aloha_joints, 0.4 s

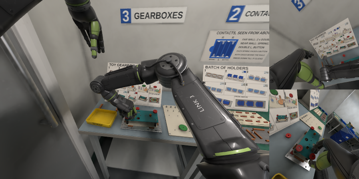R joints 118 12 -126 78 119 -108 172, 471 -166 62, -1 -2 -100, -51 -86 3, 29, tips 15 25 125, 24 69 125, 6 69 125, -10 40 65, -21 39 59. L joints 128 -8 -71 38 86 -95 30, 516 -80 388, -1 0 -100, -94 34 1, 96, tips 15 12 123, 21 -106 124, 4 -106 125, -13 -107 122, -28 -104 102. Torso joints 260. Base. Camera 105 -40 446, 79 -37 -50, -42 -91 0
[2.238, -0.133, -1.247, 0.671, 1.494, -1.664, 0.532, 1.00, 0.015, 0.012, 0.123, 0.021, -0.106, 0.124, 0.004, -0.106, 0.125, -0.013, -0.107, 0.122, -0.028, -0.104, 0.102, 2.057, 0.207, -2.206, 1.366, 2.083, -1.885, 2.997, 0.31, 0.015, 0.025, 0.125, 0.024, 0.069, 0.125, 0.006, 0.069, 0.125, -0.010, 0.040, 0.065, -0.021, 0.039, 0.059, 0.260, 0.000, 0.000, 0.000]

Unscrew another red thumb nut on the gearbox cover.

[2.238, -0.133, -1.247, 0.671, 1.494, -1.664, 0.531, 1.00, 0.015, 0.012, 0.123, 0.021, -0.106, 0.124, 0.004, -0.106, 0.125, -0.013, -0.107, 0.122, -0.028, -0.104, 0.102, 2.056, 0.207, -2.204, 1.368, 2.075, -1.884, 2.985, 0.20, 0.015, 0.031, 0.125, 0.024, 0.064, 0.125, 0.006, 0.065, 0.126, -0.010, 0.040, 0.065, -0.021, 0.039, 0.059, 0.260, 0.000, 0.000, 0.000]
